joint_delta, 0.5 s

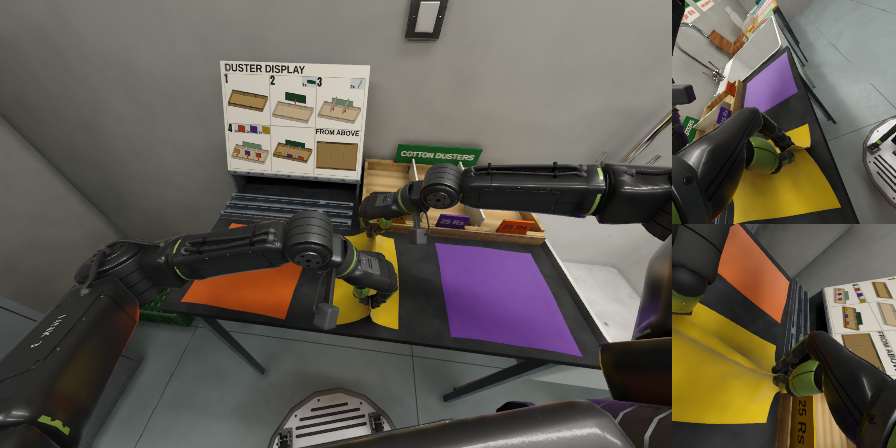R joints 101 55 -114 113 81 -33 -4, 481 -159 57, 19 -5 -98, 47 88 5, 0, tips 16 37 125, 25 48 125, 4 47 125, -9 41 57, -21 41 52. L joints 69 15 -79 117 70 -65 3, 298 -114 58, 3 -3 -100, 8 100 -3, 0, tips 15 -36 125, 24 -49 125, 8 -49 127, -10 -42 56, -22 -42 51. Torso joints 397. Base. Head -8 47. Camera 101 -13 508, 68 -9 -73, -14 -99 0

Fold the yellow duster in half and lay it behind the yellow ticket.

R518515510507533480476500t501522492i496490495m501492495r499502499l500500500 L517487512499514487512500t502479493i497509496m497510494r500498499l500500500 B500500500
